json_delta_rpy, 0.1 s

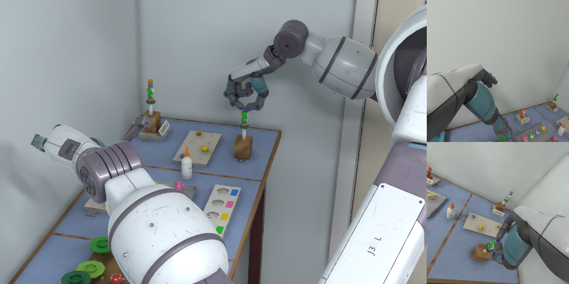R 604 -476 945, 1 0 -100, 100 -5 1, 1, tips 25 42 134, 27 71 136, 9 56 78. L 635 252 1129, 27 -72 -63, -95 -10 -29, 119, tips 21 13 152, 30 -130 154, 6 -130 154. Base. Camera -76 1231 1762, 37 -81 -45, -91 -42 2

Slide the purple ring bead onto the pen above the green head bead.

{"right": {"grip": 0.03, "thumb": {"thumb_x": -0.1, "thumb_y": -1.2, "thumb_z": 0.1}, "index": {"index_x": -0.1, "index_y": 1.1, "index_z": 0.1}}}
